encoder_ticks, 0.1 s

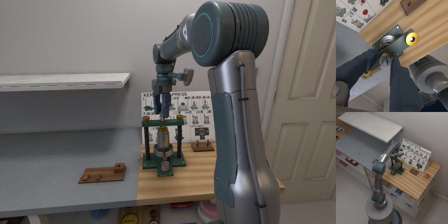R joints -14 13 90 0 78 -113, 520 120 243, 0 0 -100, -80 -60 0, 35. Torso joints 71. Base. Camera -180 167 515, 93 -8 -35, -9 -100 -1
1891,2192,3069,2049,2930,759,35,71,0,0,2048

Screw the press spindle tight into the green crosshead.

1897,2199,3058,2043,2932,410,35,71,0,0,2048
